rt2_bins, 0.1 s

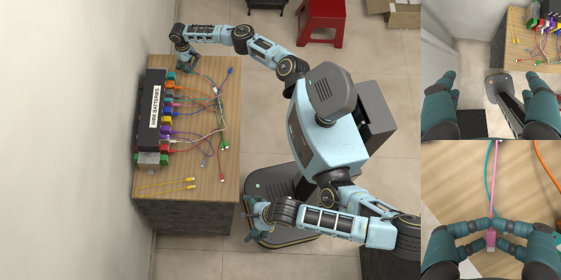R 387 -597 821, -16 18 -97, 75 66 0, 0, tips 19 -6 108, 19 7 108, -19 15 108, -19 -15 108. L 344 226 1154, 29 -21 -93, -21 -97 15, 112, tips 19 66 131, 19 -66 131, -19 -66 131, -19 66 131. Base. Camera 522 477 2435, -8 -39 -92, -97 22 -1

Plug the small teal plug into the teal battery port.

0 123 128 128 128 128 126 255 128 128 128 128 128 128 128 128 128 128 128 128 128 128 128 128 128 128 0 128 128 128 128 128 128 128 128 128 128 128 128 128 128 128
